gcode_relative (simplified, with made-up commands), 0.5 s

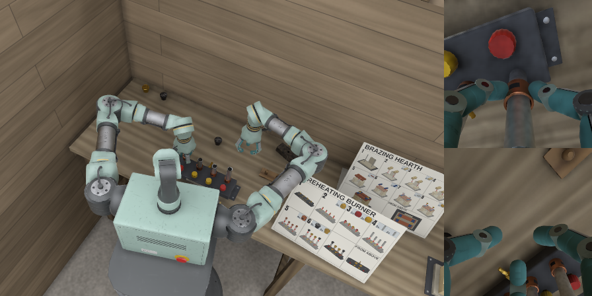R 515 -221 990, -1 0 -100, -100 1 1, 36, tips 0 -26 146, 23 13 146, -23 13 147. L 446 42 937, 9 -5 -99, 7 100 -4, 23, tips 0 20 146, 17 -10 146, -17 -9 147. Base. Camera -409 -138 2232, 59 2 -81, 17 -98 10

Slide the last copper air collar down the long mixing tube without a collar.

T1 G91 G1 X0.0 Y0.0 Z0.0 A0.0 B0.0 C0.0 S36.5
T2 G91 G1 X-0.1 Y0.0 Z-19.7 A0.1 B0.0 C0.4 S8.0
